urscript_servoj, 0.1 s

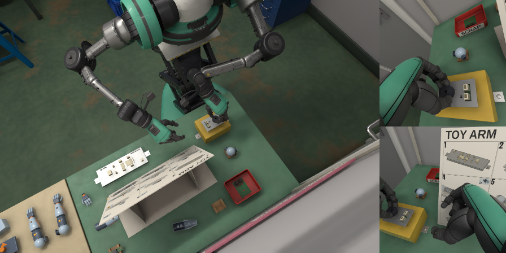R joints -33 58 33 129 88 -47 25, 404 -261 152, 1 65 -76, 100 -1 0, 26, tips 15 18 124, 15 76 125, 6 43 74, -10 40 66, -21 39 59. L joints 72 3 -86 102 29 -114 111, 411 -93 104, 2 0 -100, -91 -41 -2, 20, tips 15 -27 124, 24 -61 126, 6 -64 125, -10 -40 66, -21 -39 59. Torso joints 227. Base. Camera 789 -367 1070, -38 15 -91, 49 87 -6
servoj([-0.5674, 1.0108, 0.5740, 2.2575, 1.5312, -0.8264, 0.4321]) # right
rq_move(185) # right
set_thumb([0.015, 0.018, 0.124]) # right
set_index([0.015, 0.076, 0.125]) # right
set_middle([0.006, 0.043, 0.074]) # right
set_ring([-0.010, 0.040, 0.066]) # right
set_little([-0.021, 0.039, 0.059]) # right
servoj([1.2589, 0.0491, -1.4968, 1.7788, 0.5063, -1.9931, 1.9317]) # left
rq_move(201) # left
set_thumb([0.015, -0.027, 0.124]) # left
set_index([0.024, -0.061, 0.126]) # left
set_middle([0.006, -0.064, 0.125]) # left
set_ring([-0.010, -0.040, 0.066]) # left
set_little([-0.021, -0.039, 0.059]) # left
set_torso([0.227])
set_base([0.000, 0.000, 0.0000])

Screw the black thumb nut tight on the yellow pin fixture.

servoj([-0.5669, 1.0112, 0.5734, 2.2576, 1.5306, -0.8260, 0.4331]) # right
set_index([0.015, 0.075, 0.125]) # right
set_middle([0.007, 0.043, 0.075]) # right
set_little([-0.021, 0.039, 0.060]) # right
servoj([1.2736, 0.0604, -1.5122, 1.7899, 0.5226, -1.9714, 1.9069]) # left
rq_move(244) # left
set_thumb([0.016, -0.035, 0.123]) # left
set_index([0.023, -0.057, 0.124]) # left
set_middle([0.006, -0.060, 0.124]) # left
set_ring([-0.010, -0.040, 0.063]) # left
set_little([-0.021, -0.039, 0.057]) # left
set_base([0.000, 0.000, 0.0002])
